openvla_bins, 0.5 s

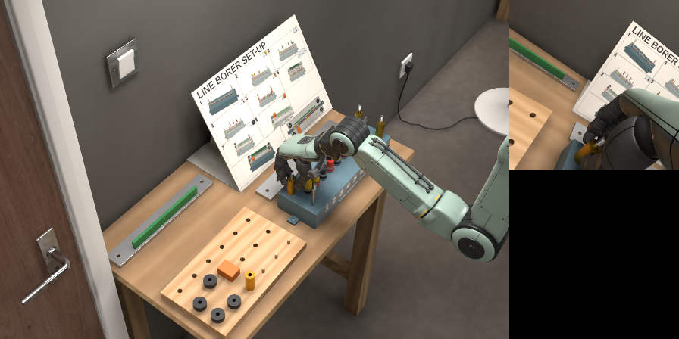R 95 28 1778, -4 68 73, -73 -52 45, 12, tips 20 41 149, 31 73 150, 8 71 149, -14 51 68. Base. Camera 1426, 0 -68 -73

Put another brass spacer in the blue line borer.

128 128 128 128 128 128 58 128 120 128 128 136 128 128 136 129 128 127 132 128 128 128
